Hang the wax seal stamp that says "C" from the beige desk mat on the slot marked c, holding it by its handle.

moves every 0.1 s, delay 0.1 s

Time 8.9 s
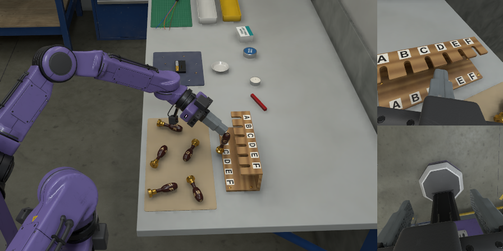C543 R454690360500600500500500400094e424644282 L527730492578547459453499412000e416664486

L492513501501500502500
L491513502502501504500
L492511503503503505500
L493509503504505506500
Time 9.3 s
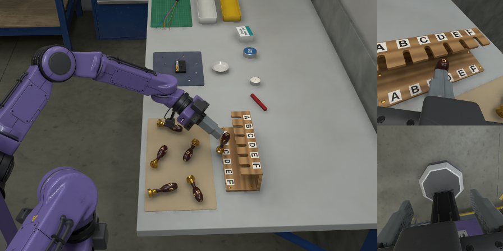C543 R454690360500600500500500400094e424644282 L524734493576550459452499412000e416664486

L496505503503508505500
L496503504502509504500
L497501504501511503500
L497500503501511501500
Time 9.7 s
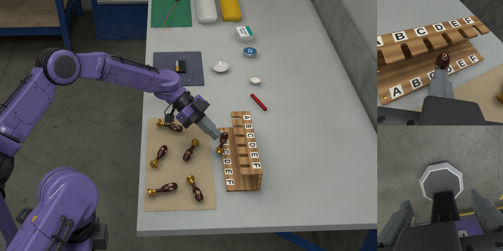C543 R454690360500600500500500400094e424644282 L522736494568556453443499418000e419666485

L497500503500511500500
L496500503500511500500
L495501504500510500500
L495501503500509500500
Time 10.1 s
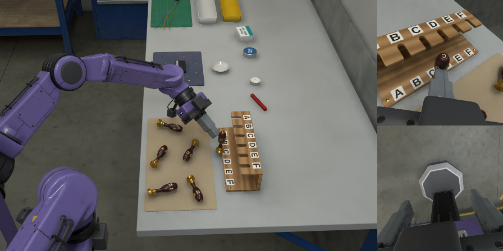C543 R454690360500600500500500400094e424644282 L521736495561556444433499426000e422671486

L496501502500506500500
L497500500500504500500
hold
L498499499
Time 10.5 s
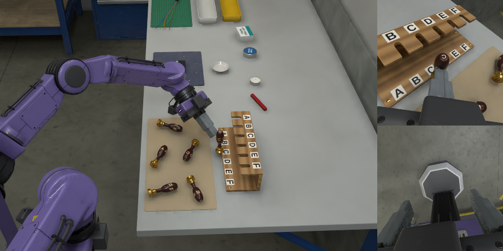C543 R454690360500600500500500400094e424644282 L520736496558556440429499430000e423674486

L499499500
hold
hold
L500500500500500500531
